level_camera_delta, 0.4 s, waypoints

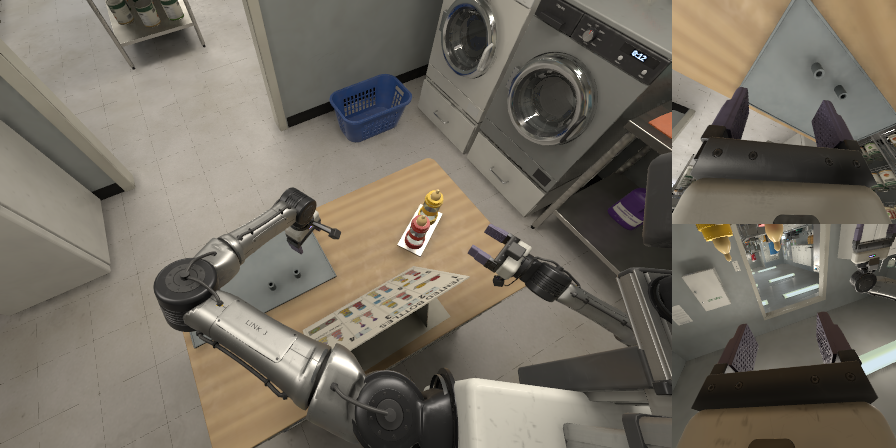R 361 759 368, -73 5 69, -69 0 -73, 74. L -122 828 423, 0 100 0, -56 0 -83, 80. Base. Camera 1002, -3 87 49, 100 4 0

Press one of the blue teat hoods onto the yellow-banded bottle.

R500500500 L352522474500490500500 B500500500
